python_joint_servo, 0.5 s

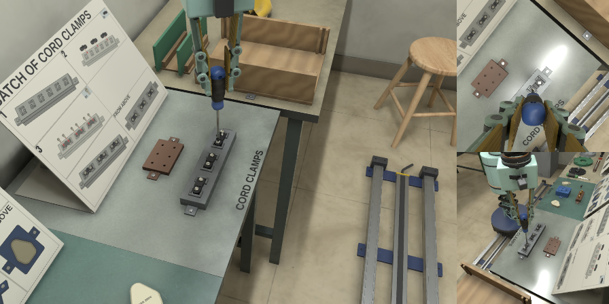R joints 47 44 85 0 51 10, 624 -646 209, 0 -1 -100, -84 -54 0, 32. Torso joints 145. Camera 394 28 726, 21 -67 -71, -96 -29 0
arm.servo_j([0.826, 0.768, 1.487, -0.004, 0.882, 0.177])
arm.gripper.move(0.032)
torso.move(0.145)

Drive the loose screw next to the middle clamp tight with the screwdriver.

arm.servo_j([0.824, 0.777, 1.482, -0.001, 0.883, 0.991])
arm.gripper.move(0.000)
